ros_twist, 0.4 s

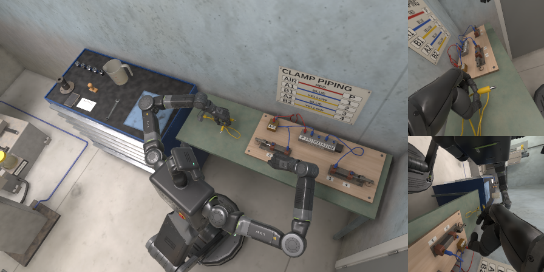R 425 -263 218, 50 36 -79, -58 82 0, 11, tips 18 28 106, 17 66 108, 7 44 74, -10 40 66, -21 39 60. L 449 121 119, -6 -12 -99, -49 87 -7, 0, tips 18 -38 106, 19 -51 108, 6 -45 62, -10 -43 56, -22 -42 50. Base. Camera -91 -534 1594, 25 42 -87, 66 -73 -16

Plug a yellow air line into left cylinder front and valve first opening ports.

right_twist: {linear: {x: 0.000, y: 0.000, z: 0.000}, angular: {x: 0.00, y: 0.00, z: 0.00}}
right_gripper: {position: 0.011}
right_thumb: {thumb_x: 0.000, thumb_y: 0.000, thumb_z: 0.000}
right_index: {index_x: 0.000, index_y: 0.000, index_z: 0.000}
right_middle: {middle_x: 0.000, middle_y: 0.000, middle_z: 0.000}
right_ring: {ring_x: 0.000, ring_y: 0.000, ring_z: 0.000}
right_little: {little_x: 0.000, little_y: 0.000, little_z: 0.000}
left_twist: {linear: {x: 0.027, y: 0.009, z: 0.171}, angular: {x: 0.21, y: -0.65, z: -0.20}}
left_gripper: {position: 0.000}
left_thumb: {thumb_x: 0.000, thumb_y: 0.000, thumb_z: 0.000}
left_index: {index_x: 0.000, index_y: 0.000, index_z: 0.000}
left_middle: {middle_x: 0.000, middle_y: 0.000, middle_z: 0.000}
left_ring: {ring_x: 0.000, ring_y: 0.000, ring_z: 0.000}
left_little: {little_x: 0.000, little_y: 0.000, little_z: 0.000}
cmd_vel: {linear: {x: 0.000, y: 0.000}, angular: {z: 0.000}}
